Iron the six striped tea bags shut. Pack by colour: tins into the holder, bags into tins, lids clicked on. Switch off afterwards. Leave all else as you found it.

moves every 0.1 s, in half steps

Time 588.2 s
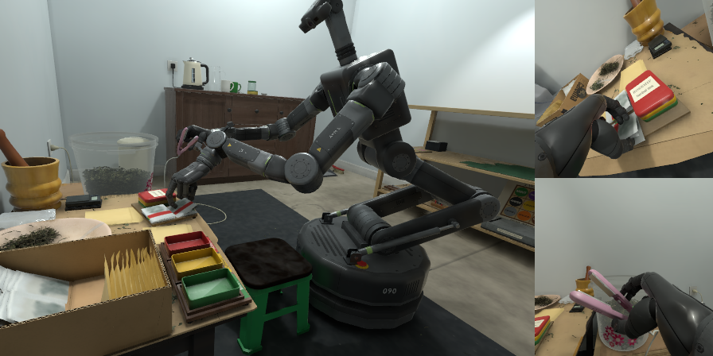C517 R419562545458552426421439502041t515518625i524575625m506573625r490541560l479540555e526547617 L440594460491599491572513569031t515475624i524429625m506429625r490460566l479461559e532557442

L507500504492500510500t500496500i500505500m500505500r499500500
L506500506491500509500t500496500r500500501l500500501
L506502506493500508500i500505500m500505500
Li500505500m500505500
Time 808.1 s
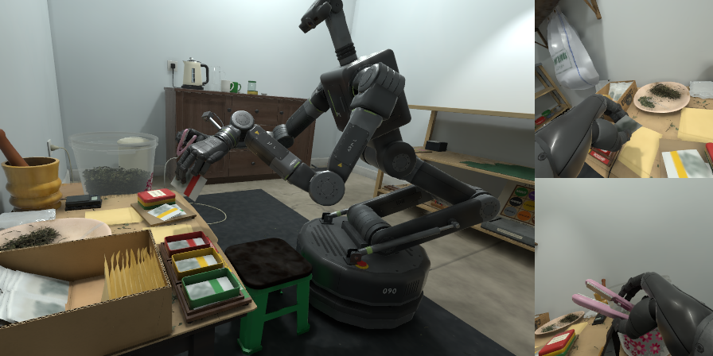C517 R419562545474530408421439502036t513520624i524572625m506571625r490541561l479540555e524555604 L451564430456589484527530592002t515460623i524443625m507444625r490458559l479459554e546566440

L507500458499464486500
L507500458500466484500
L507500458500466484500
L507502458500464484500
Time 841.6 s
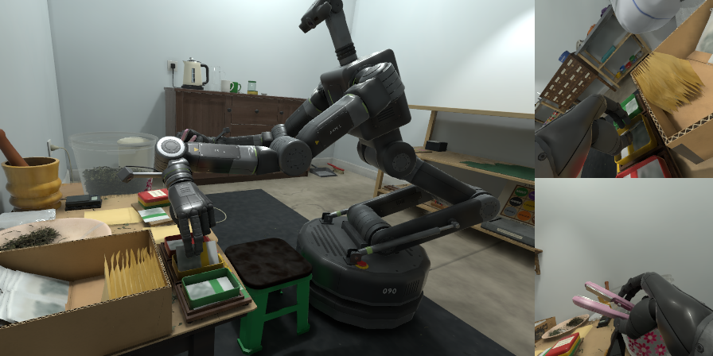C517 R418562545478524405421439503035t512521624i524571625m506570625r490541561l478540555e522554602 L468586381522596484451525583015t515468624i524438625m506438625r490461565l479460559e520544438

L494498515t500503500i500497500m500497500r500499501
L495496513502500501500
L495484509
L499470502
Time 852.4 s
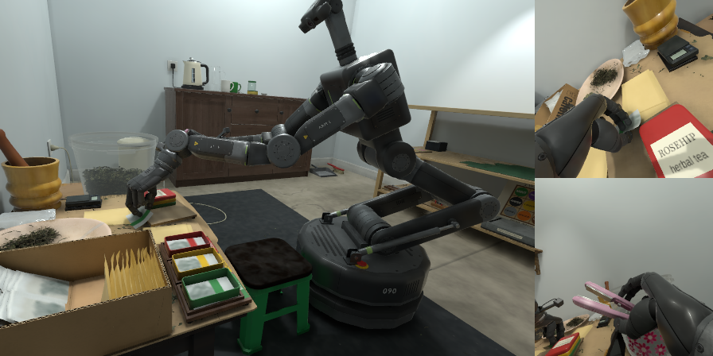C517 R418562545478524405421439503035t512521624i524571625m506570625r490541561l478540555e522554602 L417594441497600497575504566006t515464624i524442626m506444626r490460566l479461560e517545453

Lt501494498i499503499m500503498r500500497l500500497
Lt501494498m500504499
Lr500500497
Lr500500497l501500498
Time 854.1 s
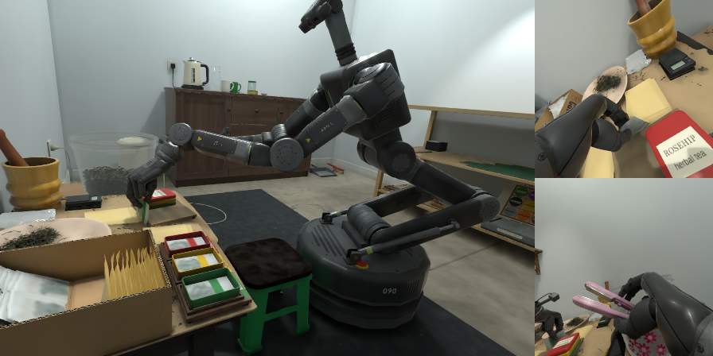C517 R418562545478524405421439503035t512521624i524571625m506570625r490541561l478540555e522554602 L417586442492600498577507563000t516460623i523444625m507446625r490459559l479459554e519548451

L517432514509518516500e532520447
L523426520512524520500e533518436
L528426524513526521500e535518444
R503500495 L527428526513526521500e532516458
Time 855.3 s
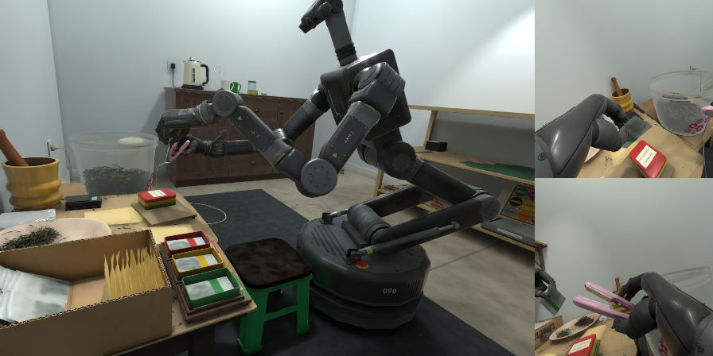C517 R420562515478525406421439502035t512521624i524572626m506570625r490541561l478540555e520558586 L432543461457582537590537521000t516460623i523444625m507446625r490459559l479459554e538557430

R503502415 L538464539514526524500
R505502416 L539466542514526524500
R505500416 L539468542513528521500
R503500420 L537470541512526520500
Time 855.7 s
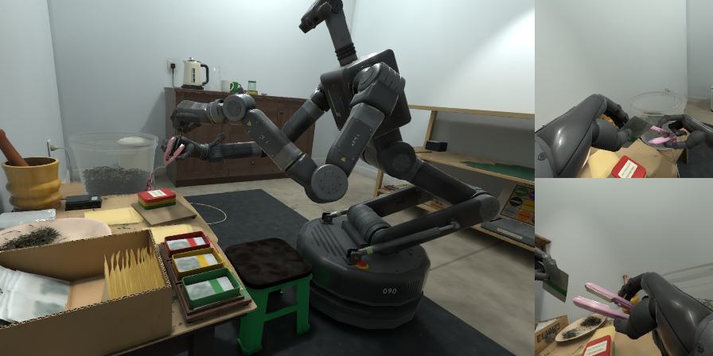C517 R421562497478525406421439502035t512521624i524572626m506570625r490541561l478540555e518559575 L440535470453570553586551508000t516460623i523444625m507446625r490459559l479459554e544560427

R502500439 L528478532509520516500
R502500460 L520486522508514511500
R501500482 L511492513
hold
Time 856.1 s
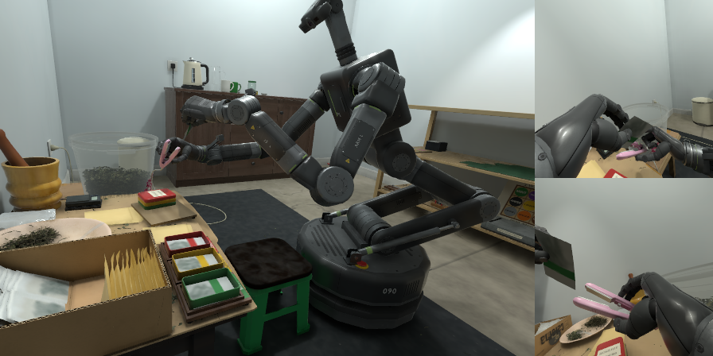C517 R421562487478525406421439502035t512521624i524572626m506570625r490541561l478540555e517558567 L444531476453563562581558502000t516460623i523444625m507446625r490459559l479459554e547561426

hold
R502500501
hold
hold
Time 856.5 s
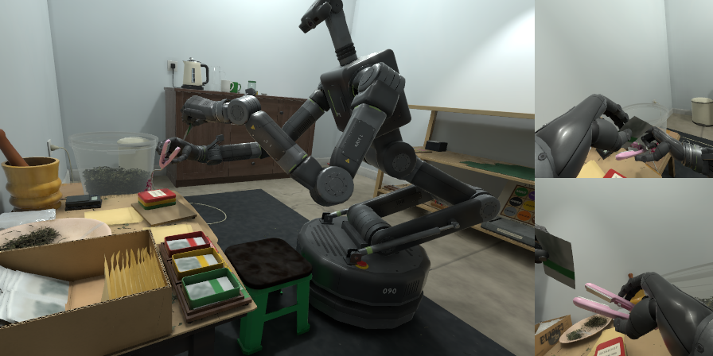C517 R421562487478525406421439502035t512521624i524572626m506570625r490541561l478540555e517558567 L444531476453563562581558502000t516460623i523444625m507446625r490459559l479459554e547561426

hold
hold
hold
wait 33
L497512489499498515500
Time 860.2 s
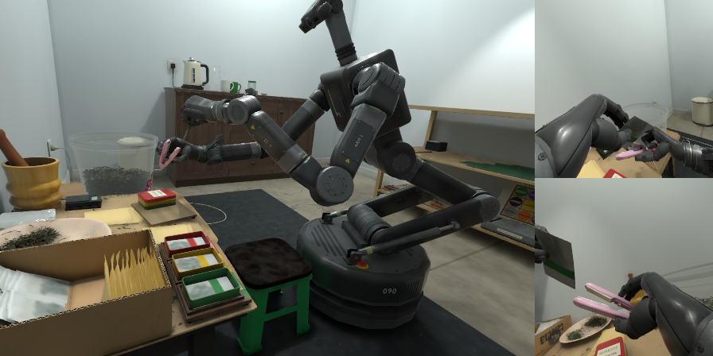C517 R421562487478525406421439502035t512521624i524572626m506570625r490541561l478540555e517558567 L444531476453563562582558502000t516460623i523444625m507446625r490459559l479459554e547561426

L491524479497498526500
L488530480495496525500
L486526488496496520500
L487524502498498512500
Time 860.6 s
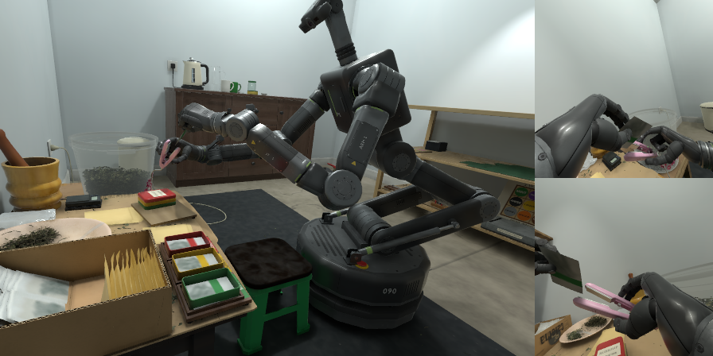C517 R421562487478525406421439502035t512521624i524572626m506570625r490541561l478540555e517558567 L441536472442556559571571502000t516460623i523444625m507446625r490459559l479459554e553562424

L486522513
L486520522
L486518522
L488518521
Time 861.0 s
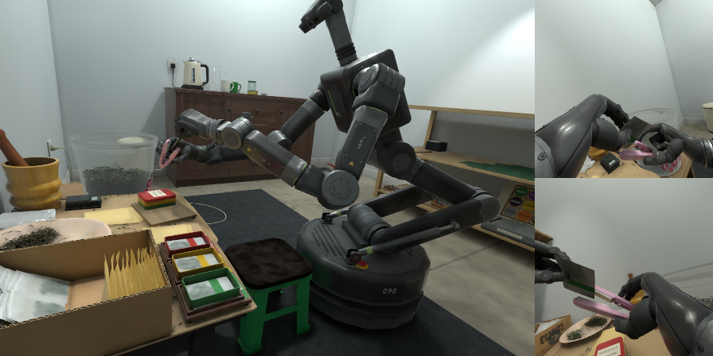C517 R421562487478525406421439502035t512521624i524572626m506570625r490541561l478540555e517558567 L438540475441555559569572502000t516460623i523444625m507446625r490459559l479459554e551563427

L488520521
L487520520
L487520520
L490516518
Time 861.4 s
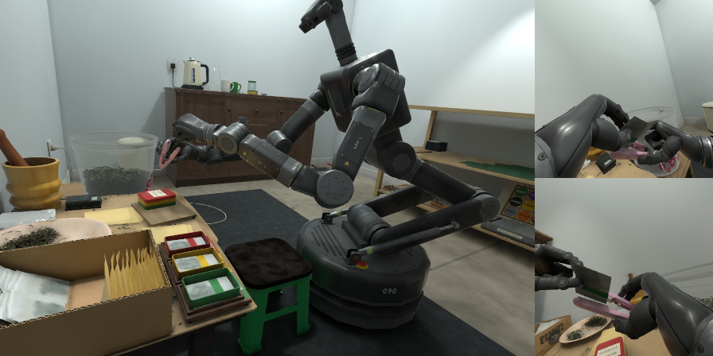C517 R421562487478525406421439502035t512521624i524572626m506570625r490541561l478540555e517558567 L435544480441555559569572502000t516460623i523444625m507446625r490459559l479459554e549564430

L494510511
hold
L501502503
hold
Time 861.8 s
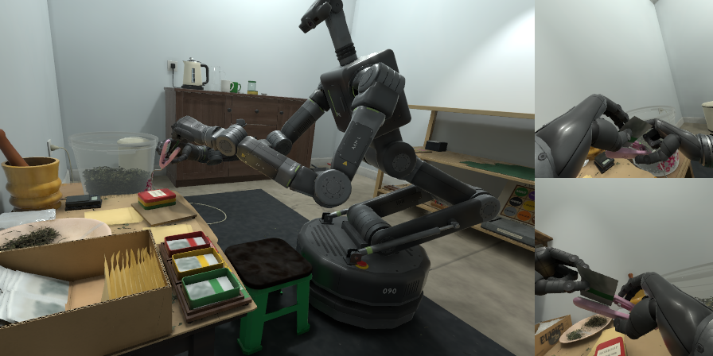C517 R421562487478525406421439502035t512521624i524572626m506570625r490541561l478540555e517558567 L434546481441555559569572502000t516460623i523444625m507446625r490459559l479459554e549564431

hold
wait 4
Rt500506499i500496499m500498499
Rt501517497i499491498m500493498
Rt503529492i498485497m500487496r499501499l500500499
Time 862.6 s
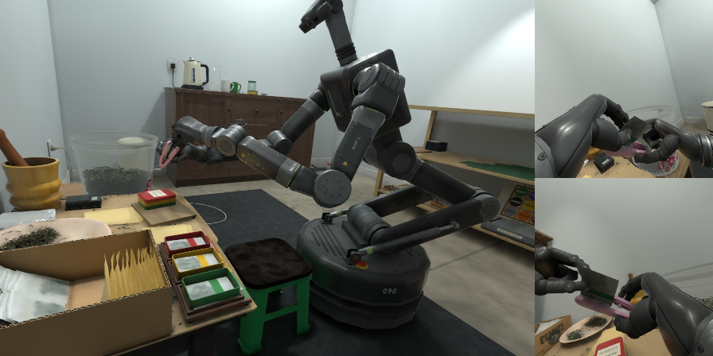C517 R421562487478525406421439502027t512526623i524568625m506568624r490541561l478540555e517558567 L434546481441555559569572502000t516460623i523444625m507446625r490459559l479459554e549564431

Rt504533488i498484495m499485494r499501498l500501498
Rt503528490r500501497
Rt504530489i498484495m499484494l501501498
Rr500501497l500501498
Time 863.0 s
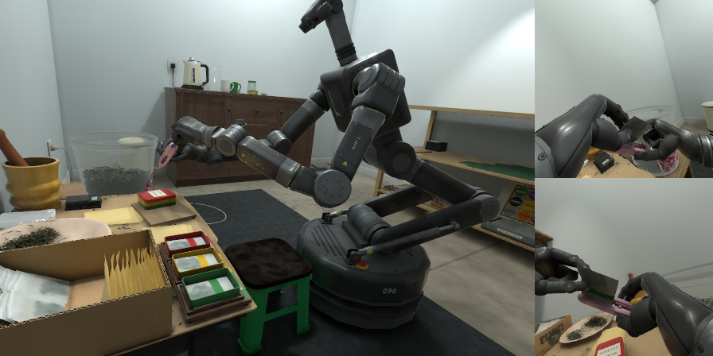C517 R421562487478525406421439502023t510528623i523565624m506566624r490542558l478541552e517558567 L434546481441555559569572502000t516460623i523444625m507446625r490459559l479459554e549564431

hold
hold
hold
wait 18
Rt505531488i499487496
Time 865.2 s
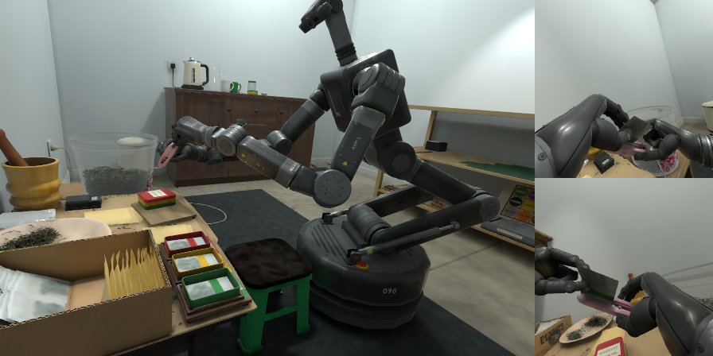C517 R421562487478525406421439502023t510527624i523565624m506566624r490543556l478542551e517558567 L434546481441555559569572502000t516460623i523444625m507446625r490459559l479459554e549564431

hold
hold
hold
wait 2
Rt505525491i498490497m499488495
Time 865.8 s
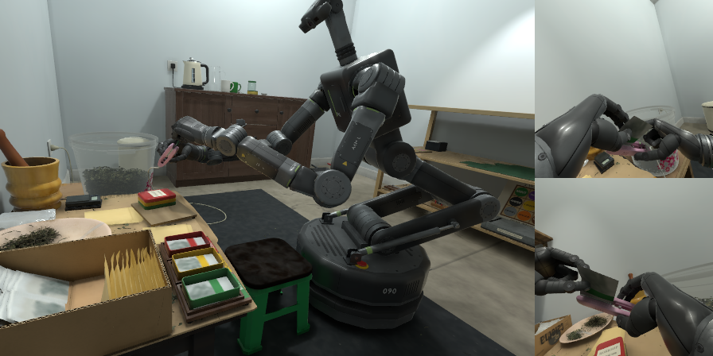C517 R421562487478525406421439502023t510528623i525565625m506566624r490543556l478542551e517558567 L434546481441555559569572502000t516460623i523444625m507446625r490459559l479459554e549564431

Rt502510498i499496499m500495499
Rt500499500i500501500m500501500
Rt500499500
Rt500499500i500502500m500502500
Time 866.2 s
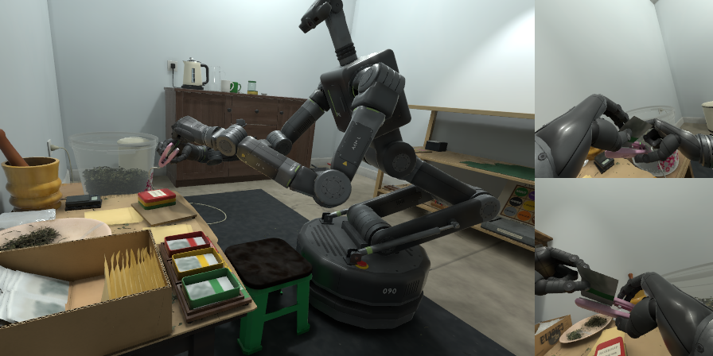C517 R421562487478525406421439502031t509522624i525567625m507568625r490543556l478542551e517558567 L434546481441555559569572502000t516460623i523444625m507446625r490459559l479459554e549564431

Rt500500499i500502500m500502500
Ri500502500m500502500
Rt501503499
Ri500499499
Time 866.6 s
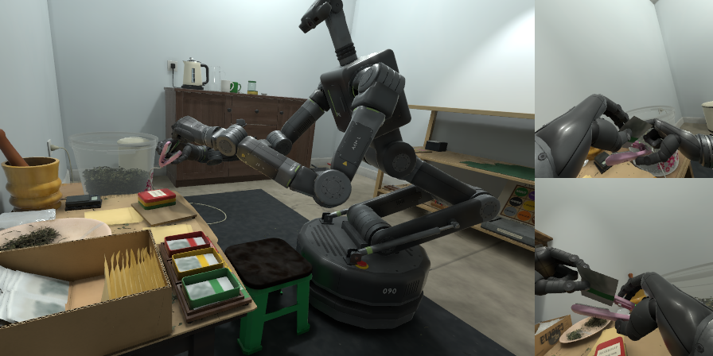C517 R421562487478525406421439502037t509519624i525571625m507571625r490543556l478542551e517558567 L434546481441555559569572502000t516460623i523444625m507446625r490459559l479459554e549564431

Rt507505500i499498500r500497509l501497508
Rt507506500i499497500m500498500r500498507l501497506
Rt505506500r500499504l501499504
Rt500506500l500501499
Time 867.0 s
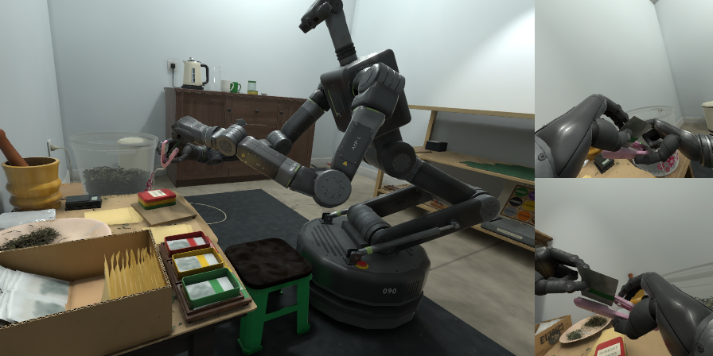C517 R421562487478525406421439502036t514520624i524572626m507570625r490541563l479540557e517558567 L434546481441555559569572502000t516460623i523444625m507446625r490459559l479459554e549564431

Rr500501498
hold
hold
hold
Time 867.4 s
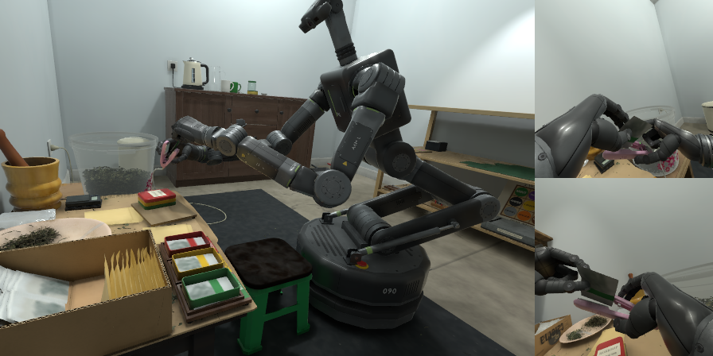C517 R421562487478525406421439502036t512520625i524571626m507570625r490542561l478540556e517558567 L434546481441555559569572502000t516460623i523444625m507446625r490459559l479459554e549564431

Ri500498500l501500499 L513484484
Rt501504500l501500500 L524470470
Rm500501500 L530464462
Rt502503499i500498499r500499501 L529468464501498498500
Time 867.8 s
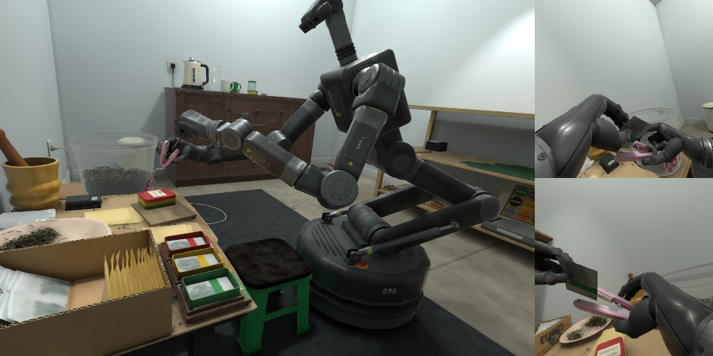C517 R421562487478525406421439502037t512520625i524572626m507571625r490541561l479540556e517558567 L439540475441555558569572502000t516460623i523444625m507446625r490459559l479459554e551563427

Rt502503499i500499499l500499501 L526480462500492496500
R501500507r500499502 L525496459501486494500
R500500546t501505500i499497500m500499500r500500501 L524516456501478489500
R498500586497498501500t500506500m500498500 L522530453501470487500
